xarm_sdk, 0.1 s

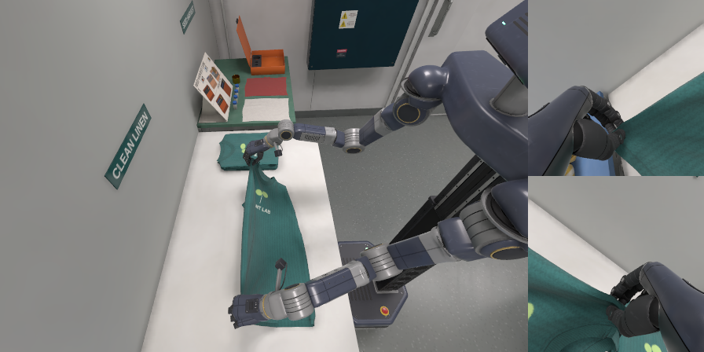R 630 -318 200, 20 0 -98, 98 0 20, 0, tips 17 44 122, 22 60 125, 4 58 125, -12 54 122, -28 55 110. L 643 286 200, 20 0 -98, -98 1 -20, 0, tips 17 -45 122, 21 -60 125, 4 -58 125, -13 -53 122, -28 -56 109. Base. Camera 539 427 1030, 4 -62 -78, -100 1 -5
right.set_servo_cartesian([630.3, -317.5, 200.5, 168.3, -0.1, 89.8])
right.set_gripper_position(1)
right.move_thumb(17.0, 44.0, 121.7)
right.move_index(21.9, 59.8, 125.5)
right.move_middle(4.5, 58.3, 125.1)
right.move_ring(-12.4, 54.2, 121.8)
right.move_little(-27.5, 55.4, 109.6)
left.set_servo_cartesian([642.8, 286.1, 199.7, -168.4, 0.2, -90.3])
left.set_gripper_position(0)
left.move_thumb(16.5, -44.7, 121.7)
left.move_index(20.9, -59.5, 125.2)
left.move_middle(4.2, -57.9, 124.8)
left.move_ring(-12.9, -53.5, 121.8)
left.move_little(-28.0, -55.8, 109.1)
base.move(0.0, 0.0, 0.0)

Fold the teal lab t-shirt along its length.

right.set_servo_cartesian([630.7, -317.4, 202.6, 168.2, 0.0, 89.8])
right.set_gripper_position(0)
right.move_thumb(19.2, 66.0, 110.6)
right.move_index(20.3, 42.9, 118.5)
right.move_middle(4.2, 51.1, 121.4)
right.move_ring(-12.3, 53.4, 121.5)
right.move_little(-27.4, 55.4, 109.6)
left.set_servo_cartesian([642.6, 286.3, 201.8, -168.3, 0.2, -90.4])
left.move_thumb(18.5, -66.5, 110.6)
left.move_index(20.0, -43.0, 118.8)
left.move_middle(4.6, -50.4, 121.6)
left.move_ring(-12.9, -53.4, 121.8)
left.move_little(-27.9, -55.8, 109.2)
